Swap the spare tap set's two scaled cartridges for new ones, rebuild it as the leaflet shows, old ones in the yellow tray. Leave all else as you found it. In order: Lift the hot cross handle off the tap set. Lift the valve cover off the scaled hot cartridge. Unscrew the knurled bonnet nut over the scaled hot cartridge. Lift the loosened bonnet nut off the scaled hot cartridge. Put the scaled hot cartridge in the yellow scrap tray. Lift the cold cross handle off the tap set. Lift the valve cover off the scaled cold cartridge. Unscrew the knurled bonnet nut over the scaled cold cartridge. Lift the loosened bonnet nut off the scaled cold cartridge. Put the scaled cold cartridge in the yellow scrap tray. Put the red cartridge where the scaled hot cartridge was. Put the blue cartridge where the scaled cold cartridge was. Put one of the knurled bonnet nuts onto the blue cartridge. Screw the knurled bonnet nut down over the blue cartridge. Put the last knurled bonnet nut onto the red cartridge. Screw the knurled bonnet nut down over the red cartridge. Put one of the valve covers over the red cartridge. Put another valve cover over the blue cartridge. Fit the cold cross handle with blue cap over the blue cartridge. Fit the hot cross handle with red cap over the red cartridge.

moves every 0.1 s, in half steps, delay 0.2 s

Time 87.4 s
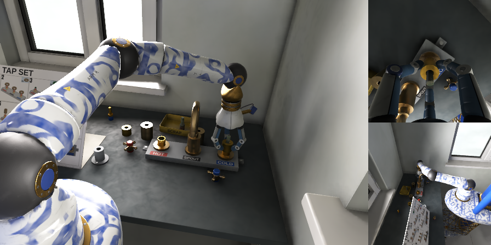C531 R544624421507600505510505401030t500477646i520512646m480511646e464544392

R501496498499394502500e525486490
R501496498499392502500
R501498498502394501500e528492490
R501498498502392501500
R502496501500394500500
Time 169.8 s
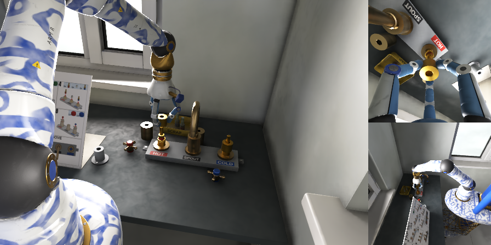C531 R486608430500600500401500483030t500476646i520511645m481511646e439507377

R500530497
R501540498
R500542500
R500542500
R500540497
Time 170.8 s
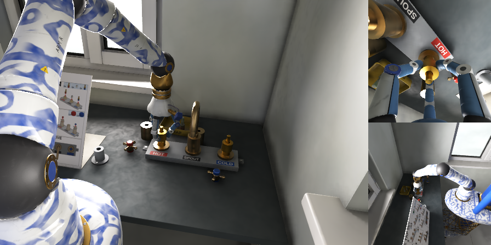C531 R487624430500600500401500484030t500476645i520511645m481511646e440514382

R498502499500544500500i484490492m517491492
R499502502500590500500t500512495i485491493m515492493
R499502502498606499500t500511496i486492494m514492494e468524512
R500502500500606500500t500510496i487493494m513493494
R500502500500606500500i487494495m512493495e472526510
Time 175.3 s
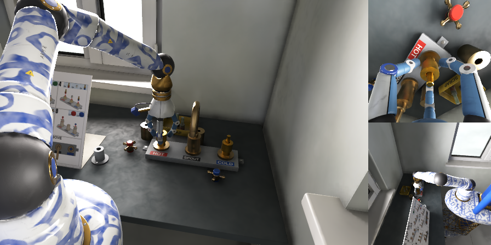C531 R487624430500600500483500599045t500469646i527515646m474515646e430523386

R501498498499394502500
R500498500499394502500e526480491
R500500500500394500500
R500500500500394500500e525480490
R500498500502394501500t500502500i498499500m502499500
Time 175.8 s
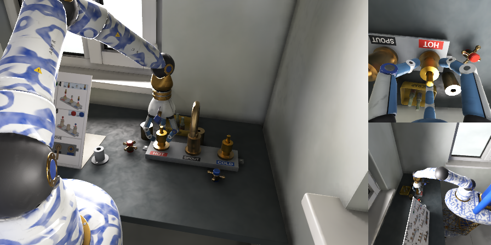C531 R487624430500600500407500538045t500469646i527515646m474515646e437517383

R500498500499392502500t500504500i496498500m504498500
R500498500499402502500e546476484
R500500500500438500500t500504500i496498500m504498500
Rt500504500i496498500m504498500
Ri496498500m504498500
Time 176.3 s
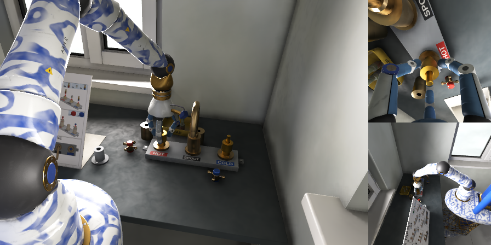C531 R487624430500600500417500444037t500473646i523513646m477513646e446511380

R500498500t500499500i496498500m504498500
Rt500501500i497499499m502499499
Rt500505498i493496497m506496497
R500500500500524500500t500509497i488493495m511493495e508498497
R500500500500566500500t500510496i487493493m512493494
R500498500500596500500i487494494m511493495
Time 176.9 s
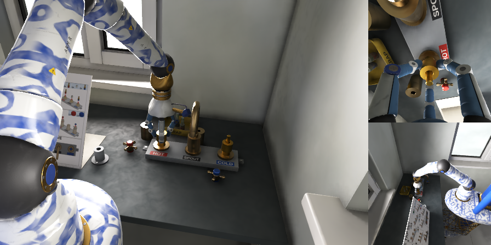C531 R487624430500600500416500445032t500475646i521512647m480512646e447511380

R500500500501606498500
R500498500501606498500
R500498500500606500500e468518512
R500500500500606500500
R501498498500606500500
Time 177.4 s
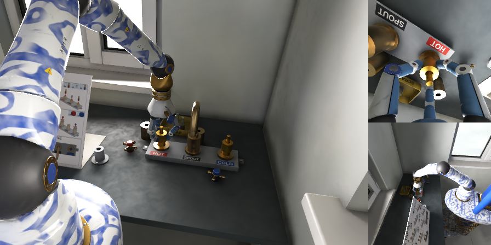C531 R487624430500600500406500534031t500476646i520511646m480512646e440515382

R501498498500606500500e470522511
R500500500500606500500
R500498500500606497500
R501498498498606499500e474524509
R501498498500604500500
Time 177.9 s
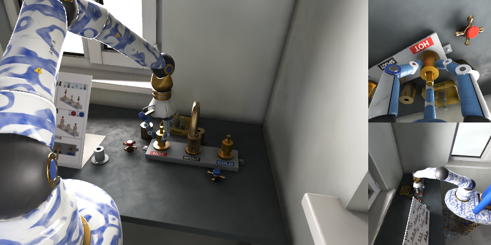C531 R487624430500600500479500598031t500476646i520511646m480512646e433520385

R500498500501606498500e476522509
R498498499501606498500
R498500499500606500500e478526507
R500500500500606500500
R500498500501606498500
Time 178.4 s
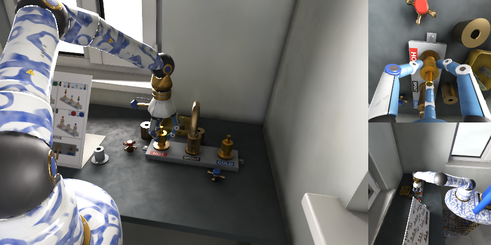C531 R487624430500600500571500570031t500476646i520512646m480512646e427527387

R498498499501606498500e482524505
R500500500500606500500
R500500500500606500500
R500498500501608498500t500508497i488494495m512493494e486520504
R500498500501606498500
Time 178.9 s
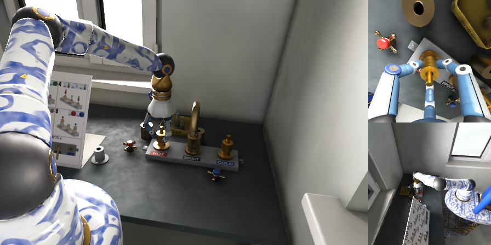C531 R487624430500600500597500477031t500476646i520512646m480512646e423533389

R498500499500606500500e488526505
R500500500500606500500
R500498500500606500500
R500498500500584500500t500504499i494497498m506496498e493516502
R500500500500544500500t500499500i499500500m500499500
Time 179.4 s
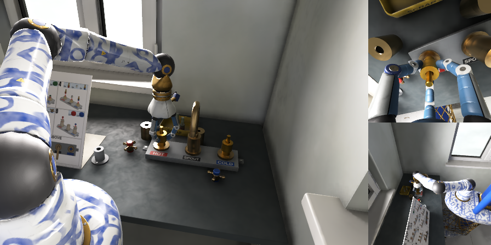C531 R487624430500600500522500402031t500476646i520512646m480512646e420539390

R500500500500490500500i501500500m499500500
R500500500500436500500t500498500i501501500m499501500
R500500500500404500500t500498500i502501500m499501500e505484497
R500498500500394500500t500497500i502501500m498502500
R500498500500394500500t500496500i505502499m496503499e508480497
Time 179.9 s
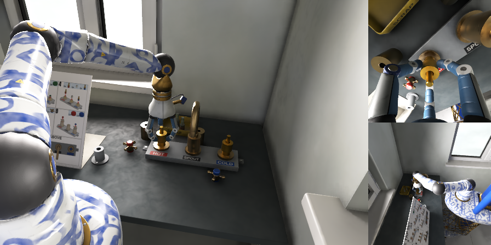C531 R487624430500600500535500406036t500474646i522513647m478513647e420538389

R501500498500392500500m496502500
R500500500499392502500i503501500e511480496
R500498500499394502500t500499500
R500498500500394500500m499500500e512478495
R500500500500392500500
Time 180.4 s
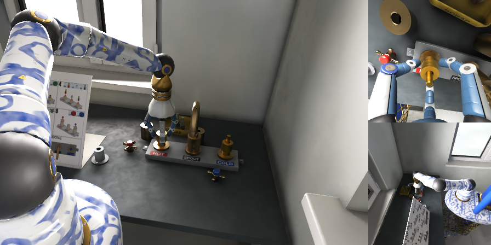C531 R487624430500600500598500480045t500470646i527515646m474515646e423532388

R500500500499394502500m499500500e515480495
R500498500499394502500
R501500498500394500500
R500500500500394500500e519476493
R500498500499394502500
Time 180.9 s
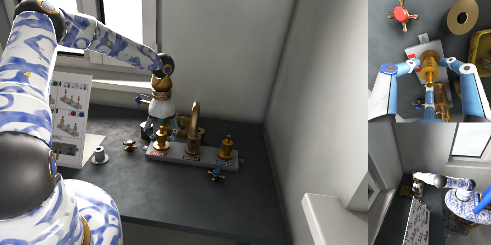C531 R487624430500600500560500580045t500470646i527515647m473515646e428525387

R500498500499394502500e522480493
R500498500500394500500
R498500499500394500500e522480493
R500500500499394502500
R500500500499394502500
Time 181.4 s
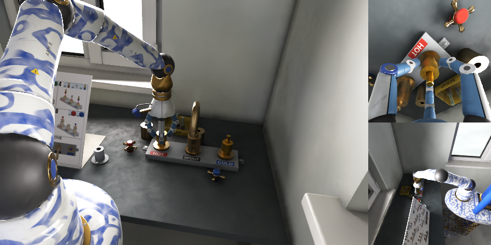C531 R487624430500600500473500596046t500470646i527515647m473515646e434519384

R500500500500394500500e526482491
R500498500500394500500
R500498500499392502500e528484490
R500498500499394502500
R500500500502394501500t500504500i495498500m504498500
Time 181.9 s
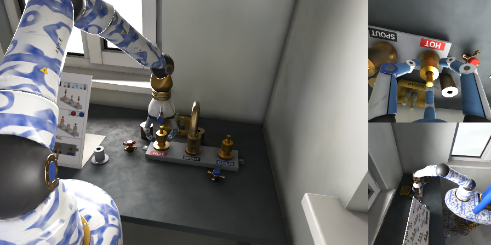C531 R487624430500600500404500528046t500470646i527515647m473515647e442514382

R500500497502394501500
R501500498500420500500i495497500m504498500
R500500500500462500500t500504501i495497500m504498500
R499498502500490500500t500504501i495497500m504498500
R500498500t500504500i499500500m504497500
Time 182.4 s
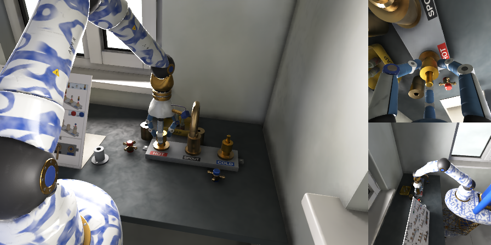C531 R487624430500600500417500444037t500473646i522513647m477513647e450510379

Rt500500499m502499500
R500500500500526500500t500505498i493496497m505497498
R500500500500568500500t500508497i488493495m509495496
R500500500500596500500
R500500500500606500500t500508497m509494496
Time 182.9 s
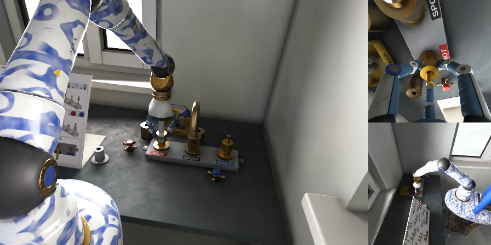C531 R487624430500600500410500456032t500476647i521512647m480513647e448511379

R500500500500606500500t500509497i488493495m510493495
R500500500498606499500t500510496i486493494m511492494e464518514
R500500500498606499500
R500500500501606498500m511491494
R500498500501606498500m511492495e468520509
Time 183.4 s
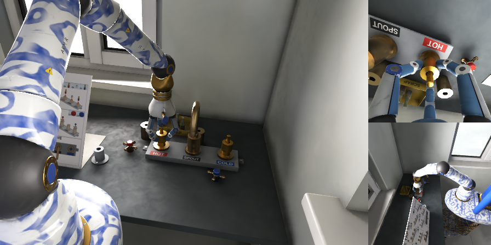C531 R487624430500600500414500551031t500476647i520511647m480512646e440515383

R500500500500606500500
R500500500500604500500
R501500498500606500500e472524510
R500500500501606498500
R500500500500606497500
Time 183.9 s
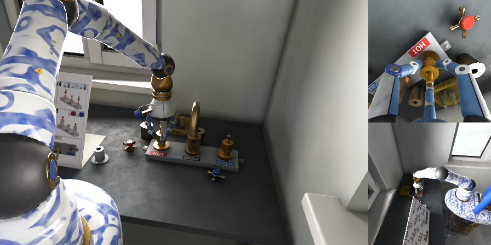C531 R487624430500600500498500600031t500476646i520512647m480512646e433521385

R500500500500606500500e476526509
R500500500500606500500
R498500499500604500500
R501500498501606498500e481524507
R501500498501606498500
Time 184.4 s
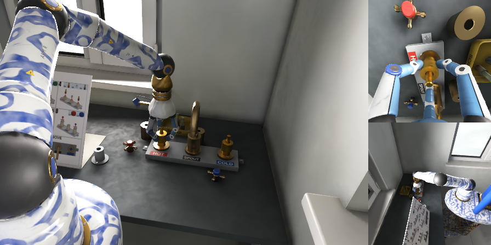C531 R487624430500600500584500554031t500476646i519512647m479512647e427527387

R498500499500604500500e482526505
R500500500500606500500
R498500499498608499500
R498500499500606500500e486522504
R500500500501606498500
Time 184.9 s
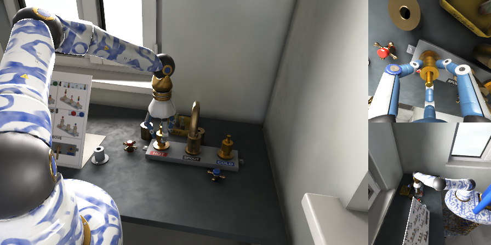C531 R487624430500600500590500457031t500477646i520512647m480512647e423534389

R500500500501606498500e489522504
R500500500500606500500
R500500500500584500500t500505498i493496497m506496497
R500500500500544500500t500501500i499500500m500500501
R500500500500490500500t500499500i501500500m499500500e497504500
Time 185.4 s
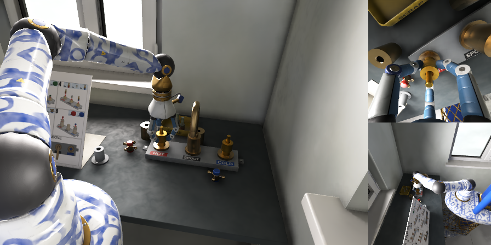C531 R487624430500600500514500401031t500477646i520512647m480512647e420539390

R500500500500436500500t500498500i501501500m498500500e500498500
R498500499500404500500t500498500i502501500m498501500
R500498500500394500500t500497500i502501500m498502500
R500498500499394502500t500495500i506502499m496503500e511480496
R500500500499394502500i505502499
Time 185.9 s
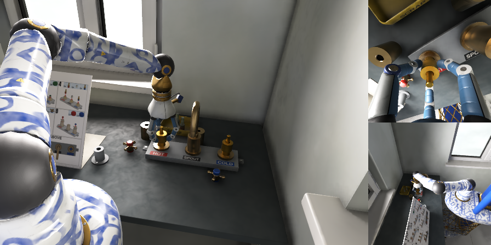C531 R487624430500600500553500415037t500474647i522514647m477513647e421536389

R500500500500394500500
R500498500500392500500i501500500e512478495
R500498500500392500500
R500500500499394502500e515480495
R501500498499394502500
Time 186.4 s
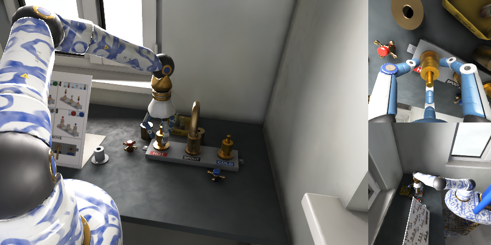C531 R487624430500600500600500501046t500469647i527516647m473516647e425530388

R501500498500396500500
R500498500500394500500e518478495
R500498500499394502500
R499500502499394502500
R500500500500394500500e522480493
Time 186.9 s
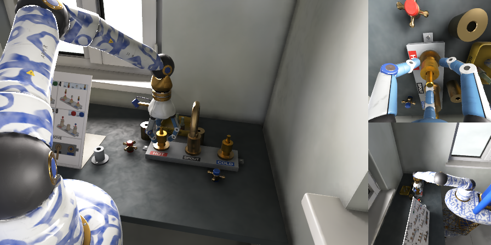C531 R487624430500600500543500590046t500469647i527515647m473516647e430523386

R500500500500394500500
R500498500499394502500e525480493
R500498500499394502500
R500500500500394500500e528480490
R500500500500394500500
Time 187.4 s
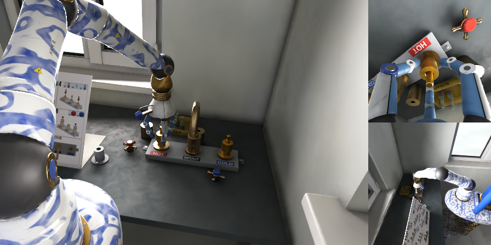C531 R487624430500600500445500584046t500469647i527515647m473516647e437517384

R500500500499394502500e528484490
R500498500499394502500
R501498498500394500500e528484490
R501498498502394501500t500505500i495498500m505497500
R498500499500396503500
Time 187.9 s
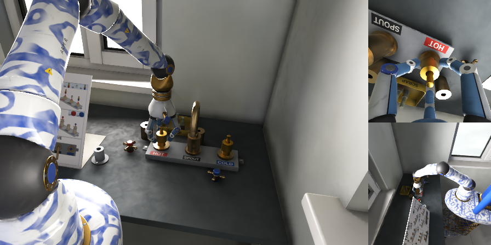C531 R487624430500600500400500497046t500469647i527515647m473516647e445512381

R500500500499420502500t500505500i495498500m505497500e536488486
R500500500500460500500t500505500i496497500m505497500
Rt500505500i496497500m505497500
Rt500501500i498499500m501499499
Rt500504498i495497498m506497497
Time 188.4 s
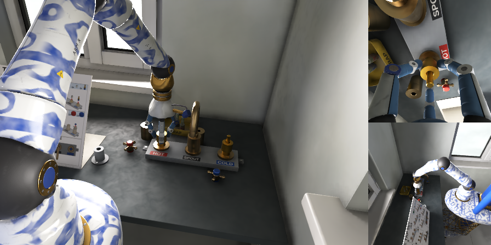C531 R487624430500600500418500443034t500475647i522513647m479512647e452510378

R500500500500526500500t500508497i490495496m510494495
R500500500500568500500t500511496i487493494m514492494
R500500500500596500500t500510496m513492494
R500500500500604500500e465512512
R500498500500606497500m512492494
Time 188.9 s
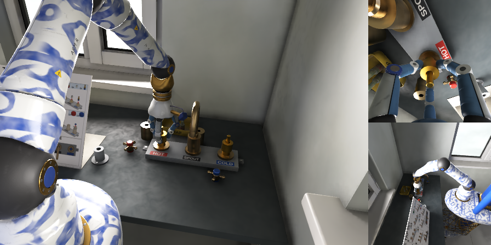C531 R487624430500600500400500493031t500476647i521512647m481512647e449511379

R498498499498608499500
R500500500500606500500
R500498500500604500500e467518511
R498498499501604498500
R498498499501606498500
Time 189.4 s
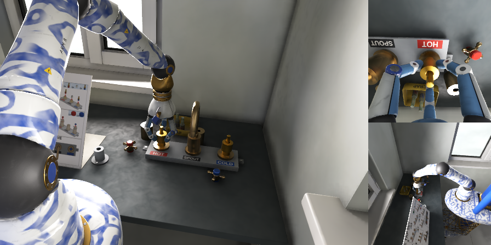C531 R487624430500600500434500575031t500476647i521512646m480511647e440515383

R500498500500606500500e472522510
R500498500500606500500
R498498499500606500500
R498498499500608500500e474524509
R500498500500606500500
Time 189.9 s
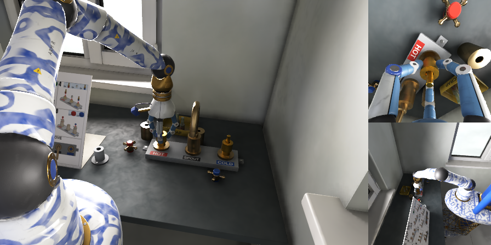C531 R487624430500600500529500596031t500476646i520512646m480511647e433521385

R500498500500606497500
R500498500501604498500e476526509
R498498499500606500500
R500498500500606500500
R500498500501604498500e482524505
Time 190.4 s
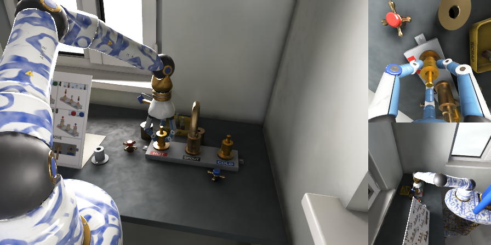C531 R487624430500600500597500526031t500477646i520512646m480512647e427528387

R500498500501606498500
R500498500500606500500
R500498500500608500500e485524505
R500498500500606497500i487495494m511490494
R500498500500606497500
